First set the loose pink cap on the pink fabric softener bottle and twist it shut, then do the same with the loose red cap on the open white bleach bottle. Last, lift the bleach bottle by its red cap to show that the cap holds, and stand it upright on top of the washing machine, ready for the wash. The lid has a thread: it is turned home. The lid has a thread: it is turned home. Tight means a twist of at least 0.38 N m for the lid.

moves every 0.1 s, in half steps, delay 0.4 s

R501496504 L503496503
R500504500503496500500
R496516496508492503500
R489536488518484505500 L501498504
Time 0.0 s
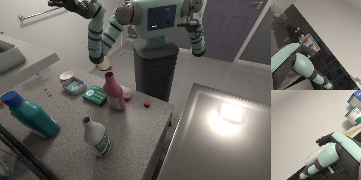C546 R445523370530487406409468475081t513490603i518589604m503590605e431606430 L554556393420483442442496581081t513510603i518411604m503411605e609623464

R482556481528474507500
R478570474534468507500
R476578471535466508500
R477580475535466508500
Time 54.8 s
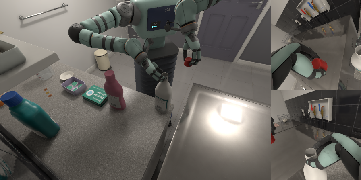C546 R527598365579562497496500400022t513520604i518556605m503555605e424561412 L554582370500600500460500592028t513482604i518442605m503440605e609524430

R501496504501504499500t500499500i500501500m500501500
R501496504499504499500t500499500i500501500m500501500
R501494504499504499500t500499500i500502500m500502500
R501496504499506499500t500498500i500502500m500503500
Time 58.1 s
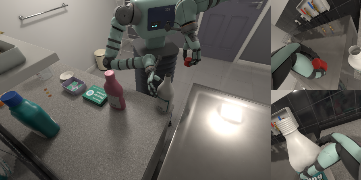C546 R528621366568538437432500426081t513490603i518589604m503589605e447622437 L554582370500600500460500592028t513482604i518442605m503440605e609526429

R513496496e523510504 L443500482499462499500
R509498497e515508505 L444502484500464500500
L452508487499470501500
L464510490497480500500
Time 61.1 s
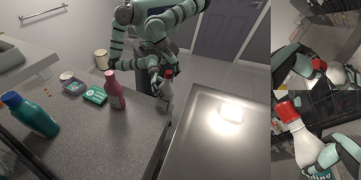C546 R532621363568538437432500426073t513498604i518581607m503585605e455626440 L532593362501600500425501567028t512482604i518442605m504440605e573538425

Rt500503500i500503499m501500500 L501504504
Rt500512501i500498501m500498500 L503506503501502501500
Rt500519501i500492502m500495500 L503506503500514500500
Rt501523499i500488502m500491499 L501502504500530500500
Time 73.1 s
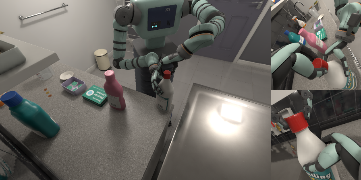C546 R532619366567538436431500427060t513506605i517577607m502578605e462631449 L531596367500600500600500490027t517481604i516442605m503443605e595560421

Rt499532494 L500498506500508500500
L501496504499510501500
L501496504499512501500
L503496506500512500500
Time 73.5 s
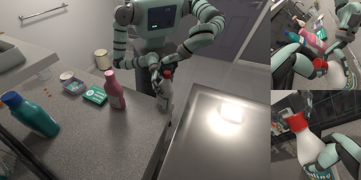C546 R532619366567538436431500428060t513506605i517577607m502578605e462631449 L532596367500600500600500490027t516482604i516442605m503443605e595560421

hold
Lt489470488m502512496
hold
hold
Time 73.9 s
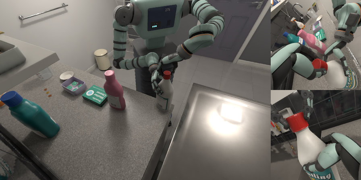C546 R532619366567538436431500428060t513506605i517578607m502578605e462631449 L531596367500600499599500486026t514481604i517443605m503441605e594560421

hold
hold
L503496506
Rt496531494m503483499 Lt496471489i500511496m500514495
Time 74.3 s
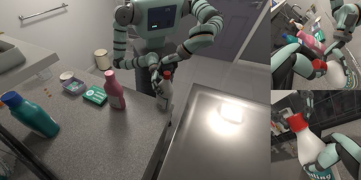C546 R532619366567538436431500428060t513506605i517578607m502578605e462631449 L531596367500600500599500484026t514481604i517443605m503441605e593560421

hold
hold
Lt498485496i500505499m501508498
Rt495531494 Lt500501500i499500500m501500500
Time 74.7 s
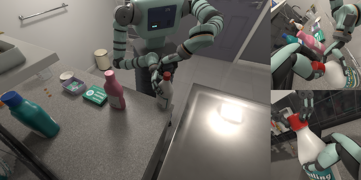C546 R532619366567538437431501427059t515506605i516578607m502578605e462631448 L532596367500600500599500483023t507480604i517449603m504440606e593560421

Li500499500m501500500
Lt498501500i500499500m500498500
Lt498500499i500498500m500497500
Lt498501499i500497500m500497500
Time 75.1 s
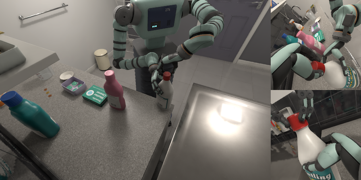C546 R532619366568538437432501427059t515506605i516578607m503578606e462631448 L532596367500600500599500483023t508480604i518449603m503440606e593560421

Lt499507499i500488501m500492499
Lt501511500i499480501m500490499
Lt502511500i499481500m500493499
Rt504531495m500480498 Lt503505501i500491501
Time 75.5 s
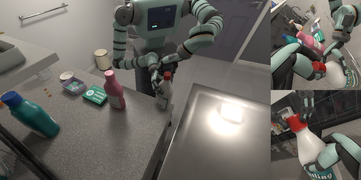C546 R532619366568538438432501427059t512506605i517578607m503579606e461631448 L532596367500600500598500482029t510484604i518448604m504438606e593560421

Lt502500500i500499500
Rt506531494
L500496503500490500500t501498500i500501500
Rt507532494 L500496500500470500500
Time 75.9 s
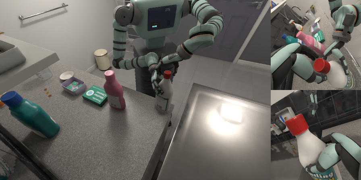C546 R533619366568538437432501426059t507507604i518577607m504579606e461631448 L532595367500600500598500482052t510494604i517430605m504429605e593560421

L499498499500444500500
L500496500499418501500
L500496503499416501500e562474508
Rt506532494m500482497 L500496506500432503500
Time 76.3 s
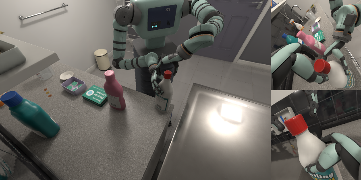C546 R532619366568538437432500426059t508506604i518577607m504579606e461631448 L531595367500600500599500485053t512494604i517428605m504428605e593560421

L498496504500458503500
L499496501499482501500
L500496503500496500500
hold
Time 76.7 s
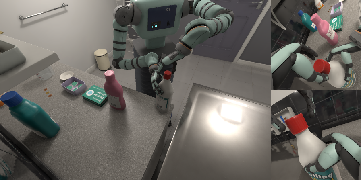C546 R533619366568538437432500426059t510506605i518577607m504579606e461631448 L531596366501600500593499538053t513493604i517428605m504428605e606557423

hold
Lt500494500i500505500m500505500
hold
Li500505500m500505500
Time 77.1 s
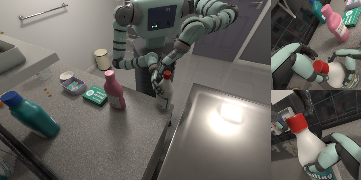C546 R532619366568538437432500426059t512506605i517577607m503578606e461631448 L531596366500600499584500555053t513493604i517428605m504428605e608554423

Lt500496500i500505500m500505500
Rt505532494i499487500m501483498 Lt500496500i500505500m500504500
Lt500496500i500505500m500504500
Lt500502500i500505500m500504500
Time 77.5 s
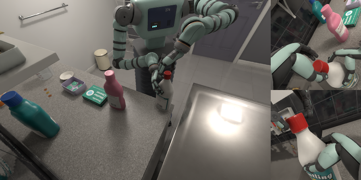C546 R533619366568538437432500426059t512506605i517577607m503578606e461631448 L531595366500600500584500555045t513490604i517432605m504432605e608554423

Li500505500m500504500
Li500505500m500504500
Lt500501500i500505500m500504500
Li501500500m500504500
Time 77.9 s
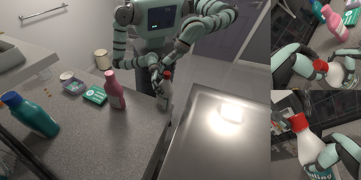C546 R533619366568538437432500426059t513506605i517577607m503578606e461631448 L531595366500600500584500555036t513486604i517437605m504437605e608554423

Lm500504500
Lt500498500i500502500m499500500
Lt500490499i500507498m500502499
Lt501479496i499514496m500505498
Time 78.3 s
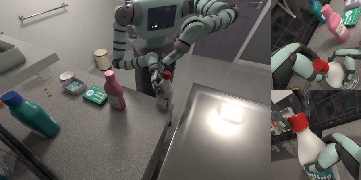C546 R533619366568538437432500426059t513506605i517577607m503578606e461631448 L531595366500600500584500555034t513489604i517442605m504442605e608554423

Lt502476494i499515495m500507497
Lm500507497
Lt502477494i499517495m500509497
Lt502476494
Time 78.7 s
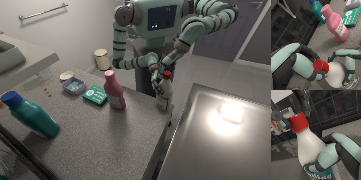C546 R533619366568538437432500426059t513506605i517577607m503578606e461631448 L531595366500600500584500555031t513487604i518443605m503443605e608554423

Li500518494
Lt502475493m501509497
Lt502474493
Rt502525497i500490501m501487499 Lt502473492i498518493
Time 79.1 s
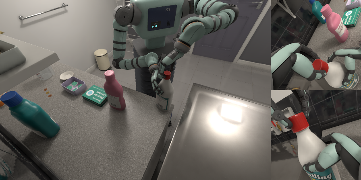C546 R533619366568538437432500426059t513506605i517577607m503578606e461631448 L531596366500600500584500555028t513484604i517444605m503443605e608554423

Rt501508500i500497500m500496500 Lt502470490i498520492m500511496
Rt500499500i500501500m500501500 Lt503469490i498521492
Ri500501500m500501500
Rt501499500i500501500m500501500 Lm501511496
